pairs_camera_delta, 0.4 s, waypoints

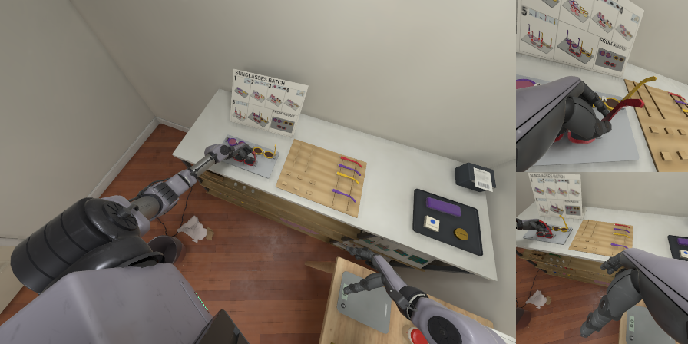R 268 282 512, -57 38 73, 44 -61 66, 96, tips 15 -12 123, 26 105 124, 5 106 125, -16 106 122, -40 102 103. L -24 -80 952, 77 50 40, -21 79 -58, 2, tips 15 -33 124, 21 -55 125, 5 -45 63, -12 -43 56, -28 -40 51. Base. Head 46 65. Camera 1727, 0 -42 -91

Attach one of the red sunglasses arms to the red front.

R: position x=+0 y=+0 z=+0 thumb thumb_x=+0 thumb_y=+0 thumb_z=+0 index index_x=+0 index_y=+0 index_z=+0 ring ring_x=+0 ring_y=+0 ring_z=+0 | L: position x=+1 y=+1 z=+3 grip=-2 thumb thumb_x=+3 thumb_y=-13 thumb_z=-4 index index_x=-1 index_y=+12 index_z=-5 middle middle_x=+0 middle_y=+0 middle_z=+1 ring ring_x=+0 ring_y=+1 ring_z=+0 little little_x=+0 little_y=+0 little_z=+0 | base forward=+0 left=+0 turn_left=+0.0
